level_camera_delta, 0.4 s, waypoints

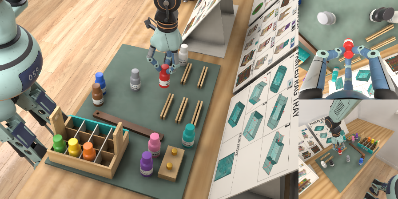R 62 692 821, 1 100 0, 99 -1 14, 20, tips 0 -17 146, 16 9 146, -16 10 146. Base. Camera 821, 1 72 70, 100 -2 0

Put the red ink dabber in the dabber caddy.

R495387493500496500485t500511495i486492493m513492493 B500500500
